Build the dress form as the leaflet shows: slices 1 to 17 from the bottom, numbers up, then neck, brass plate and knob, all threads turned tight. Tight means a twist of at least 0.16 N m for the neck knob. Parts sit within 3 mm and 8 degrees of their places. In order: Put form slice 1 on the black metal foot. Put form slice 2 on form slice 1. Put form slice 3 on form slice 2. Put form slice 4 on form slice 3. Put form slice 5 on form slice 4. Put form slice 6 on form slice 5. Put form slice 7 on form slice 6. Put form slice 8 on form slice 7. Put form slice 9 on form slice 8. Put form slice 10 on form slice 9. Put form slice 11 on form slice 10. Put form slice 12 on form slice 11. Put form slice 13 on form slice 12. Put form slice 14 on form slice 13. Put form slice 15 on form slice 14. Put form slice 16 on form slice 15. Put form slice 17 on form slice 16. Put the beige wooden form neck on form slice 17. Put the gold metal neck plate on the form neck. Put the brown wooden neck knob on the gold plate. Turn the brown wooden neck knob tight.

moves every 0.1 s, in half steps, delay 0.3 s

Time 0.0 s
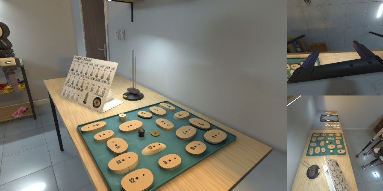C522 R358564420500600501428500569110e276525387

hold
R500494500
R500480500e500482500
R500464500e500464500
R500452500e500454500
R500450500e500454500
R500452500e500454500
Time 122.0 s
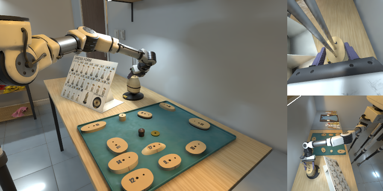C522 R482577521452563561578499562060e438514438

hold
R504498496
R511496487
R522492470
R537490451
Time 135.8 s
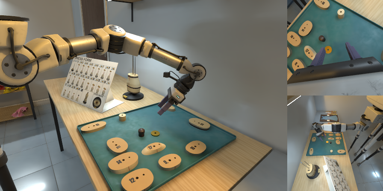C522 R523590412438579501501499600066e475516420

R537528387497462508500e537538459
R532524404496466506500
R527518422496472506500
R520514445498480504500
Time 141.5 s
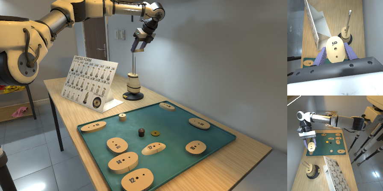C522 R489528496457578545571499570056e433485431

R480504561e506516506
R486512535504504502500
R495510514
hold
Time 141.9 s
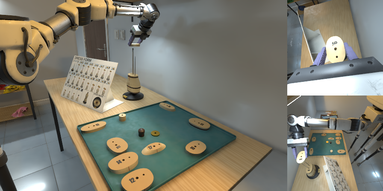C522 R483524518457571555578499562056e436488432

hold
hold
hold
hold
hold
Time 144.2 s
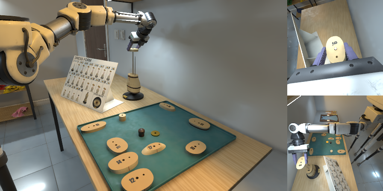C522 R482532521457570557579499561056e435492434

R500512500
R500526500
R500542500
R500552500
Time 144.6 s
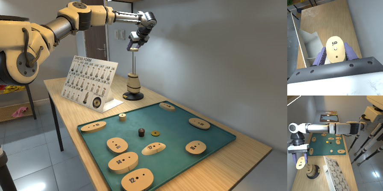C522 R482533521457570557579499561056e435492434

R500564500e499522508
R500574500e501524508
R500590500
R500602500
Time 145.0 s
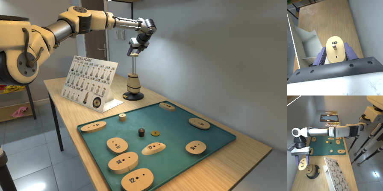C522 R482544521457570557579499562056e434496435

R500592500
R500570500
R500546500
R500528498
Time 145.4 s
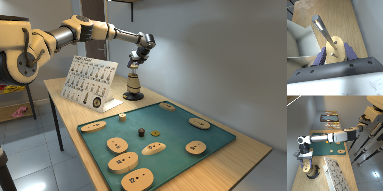C522 R482564521457570557579499562056e434506438

R500514498e504500500
hold
hold
R500500500500500500516
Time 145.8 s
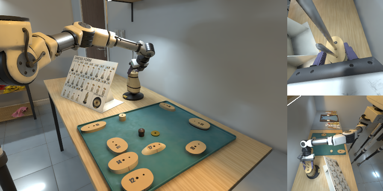C522 R482571521457570557579499561056e434509438

hold
hold
hold
hold
hold
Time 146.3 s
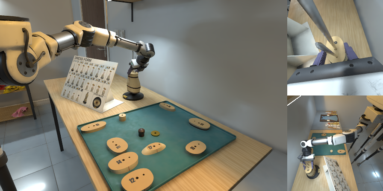C522 R482571521457570557579499561068e435509438

R502500500
R509498489
R519494477
R535492456498496498500
R550492433496492498497
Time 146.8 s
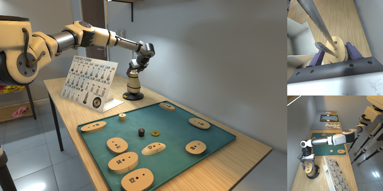C522 R483571520457570557579499562072e435509438

R566498411494486496500e543494487
R575504397491478493500e557500484
R579512389489470489500e565512482
R579520387487464487500e569526479
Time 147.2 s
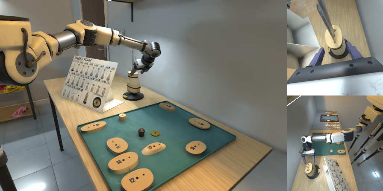C522 R493569507455572552575499566072e440507437

R579526385487460485500e567532478
R578528383487458481500e559530478
R576530381489458481500e549526477
R572532379491456481500e541526479
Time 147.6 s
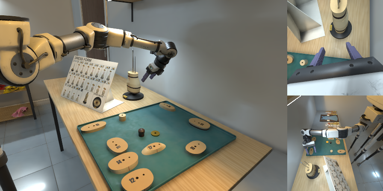C522 R510573482452581534556498583069e454512432

R570534379493454478500
R568536377492452476500
R566538377494452476500e515526491
R564538378498452476500
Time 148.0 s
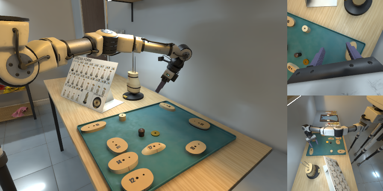C522 R526580456458590513526498597069e463518428

R564538378500450476500
R564538380502450476500
R564540382505450478500e517524487
R564538382505452478500e523520482
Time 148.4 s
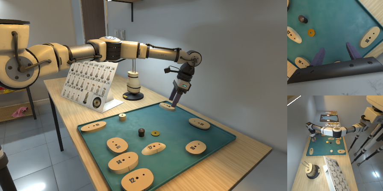C522 R541589429473596499490499599069e466524426

R559536390507454478500e527520480
R554536400509458481500e528520476
R545528421507466486500e528510476
R534522438505474488500
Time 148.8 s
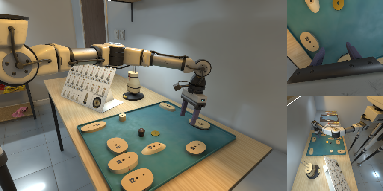C522 R554597404490599496456499590069e471529423

R523512458505482492500
R514506475504488496500
R505504490
R502502498
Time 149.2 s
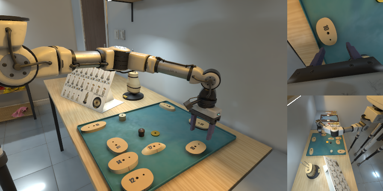C522 R562602390500600500438500579069e477531418

hold
hold
R498508500
R498516502
R498530502
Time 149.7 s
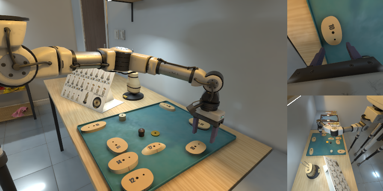C522 R563602388500600501436500577069e478531417

R496540500
R487538491e494516502
R479526485e492508507
R472512478e489498511
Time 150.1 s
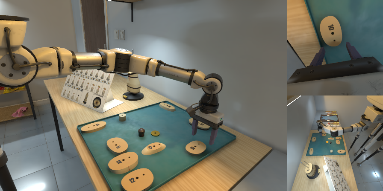C522 R563607389500600501436500577069e478535417

R470506476e485500513
R477504479500498500500e489504509
R485506487e494502504
hold
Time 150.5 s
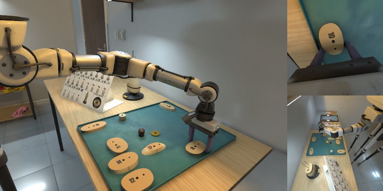C522 R558612385500600501436500577069e475535419

R498502498
hold
R498502500500502500490
hold
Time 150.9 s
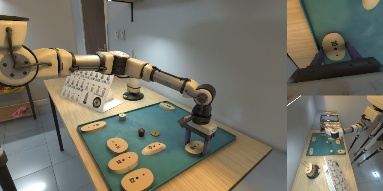C522 R555613383501600501436500576069e474536420

hold
hold
hold
hold
hold
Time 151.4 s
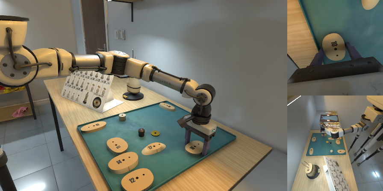C522 R555613383501600501436500577064e474536420

hold
R500490502
R498476504
R489460513500508500500
R476450526500518500500
R459452547500530500500
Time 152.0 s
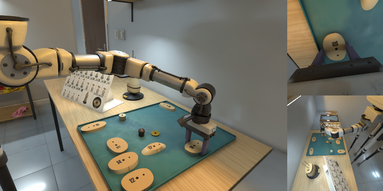C522 R555610383500600501436500577063e474535420

R444458564500540500500e435468546
R431466579498550500500e421472549
R422474587500556502500e409476548
R416484592500560502500e399482545
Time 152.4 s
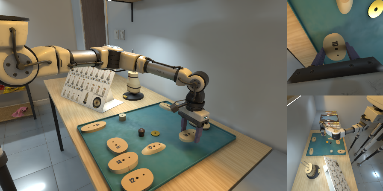C522 R547600392501600501454500589063e464529428

R414494596500560500500e396486539
R414504596500560500500e398496533
R416512594500560502500e401498523
R423520585500556502500
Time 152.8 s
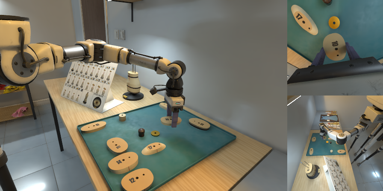C522 R529597412501600501495499600063e442525438

R433526577500550500500
R444532562500540500500e442510504
R457534549500530500500e456508501
R470538534502522500500e472512500
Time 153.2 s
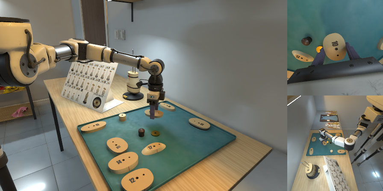C522 R512601431500600500536500593063e423526441

R479540523502516500500e484518499
R491536511e496514500
R496528504500502500513e504510500
R500516500e504508500
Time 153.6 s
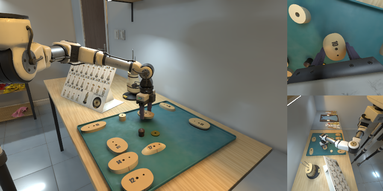C522 R504609439500600501552499585063e416529441

Re502500500
hold
R500500500
hold
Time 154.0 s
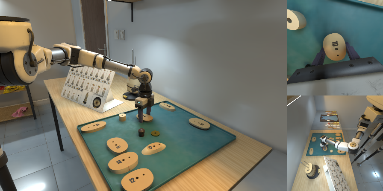C522 R504613440500600501553499585074e416530441

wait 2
R498498502507500510500
R498496502513500521500
R496496502522500537500
R492496505531500552500
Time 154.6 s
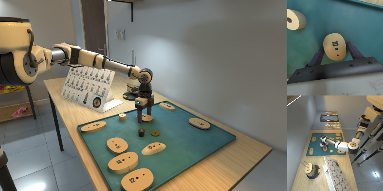C522 R504613440500600501553499585076e418530441

R494494504538500560500
R496492504540500561500
R498492502533500552500e617500458
R500494500525502538500
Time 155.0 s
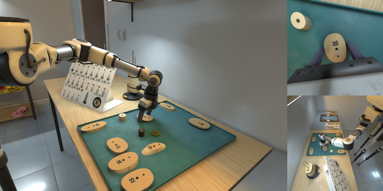C522 R503611440470593520553500585076e440525438

R500496500513502521500
R500500498
hold
hold
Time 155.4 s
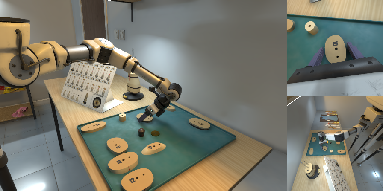C522 R503610440442572538554499584076e459526431

hold
hold
hold
R500502500
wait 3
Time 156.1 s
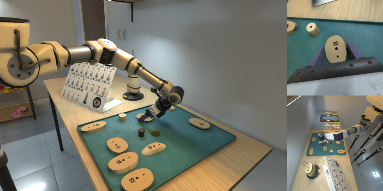C522 R503610440441571538554499584076e459526431

R500502500
R498504502500502500483
hold
R500502500
hold
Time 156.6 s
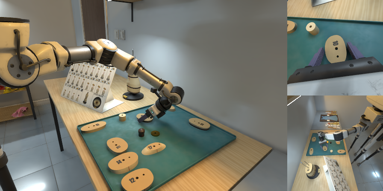C522 R503611441441571539554499584075e459526431

hold
hold
hold
hold
R498490500
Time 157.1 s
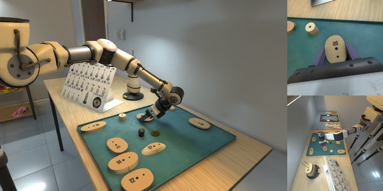C522 R503611441441571539554499584062e459526431

R498476502
R497450510500502500500
R495428518500504498500e486436505
R490410535500506498500e476408504
R485398549498510498500e462406505
R480394561498512498500e448416505
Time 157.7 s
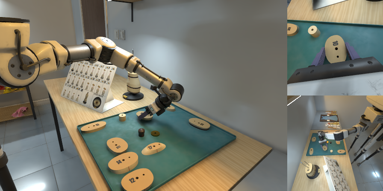C522 R502603442442571540556499583062e456518432

R480394567498514498500
R481396573498514498500
R481398575500514500500
R479400578500512500500
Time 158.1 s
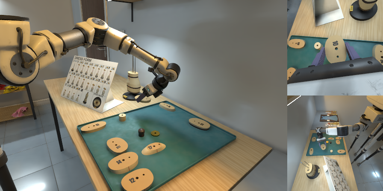C522 R499581453447573543562499579062e446500433

R479402580500510500500
R481404583502510502500
R481406583504510502500
R482406585502508502500
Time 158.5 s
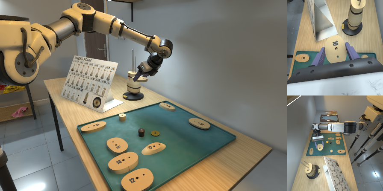C522 R494559469451573547569499572062e436489432

R482406587502508502500
R484414589504508502500
R486422591504508502500e502508504
R486444589502508502500e509520507
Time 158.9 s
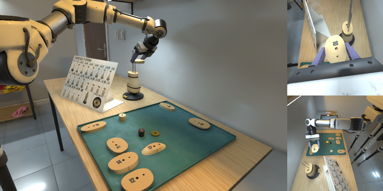C522 R490538488454572551574500568062e432484431

R486470585502506502500
R483494579502504500500
R479510570502504500500
R477516550
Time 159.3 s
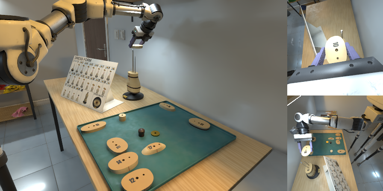C522 R486523507456571554577500564063e434486431

R484516529
R493510513
hold
hold
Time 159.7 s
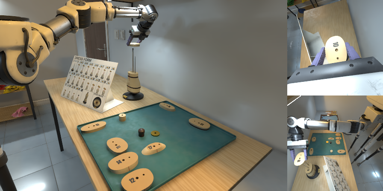C522 R482525520456570556578499562063e435491433

hold
R496502502494496500500
R494504504490494503500
R498504504
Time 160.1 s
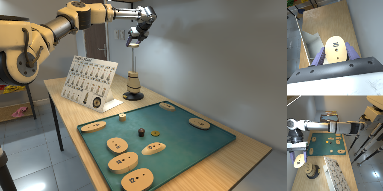C522 R481526521457570556579499562063e435491433

R500504502
R500506500
R500510498
R500514500
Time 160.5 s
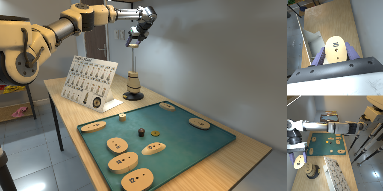C522 R481526521454572552577503564063e438493433

R500518500
R500518500
R500516500
R500512500
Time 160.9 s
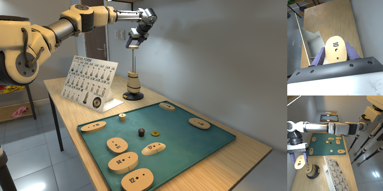C522 R480529521454572552577503564063e437494434

R500510500e500498500
hold
hold
hold
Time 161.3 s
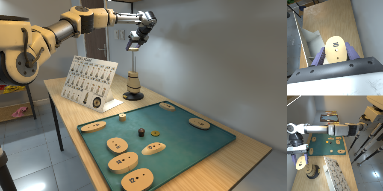C522 R481532521454572552577503564063e437495434

hold
hold
R498498500
hold
R500498500
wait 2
R500512500
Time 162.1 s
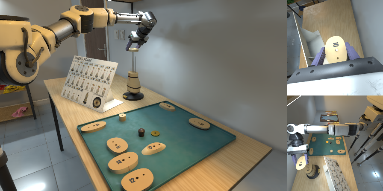C522 R480532521454572552577503564063e437494434

R500524500
R500538500
R500550500
R500560500
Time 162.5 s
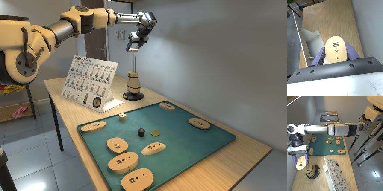C522 R481535521454572552577503564063e436495435

R500566500e497524508
R500580500e499530508
R500588500e501538510
R500582500
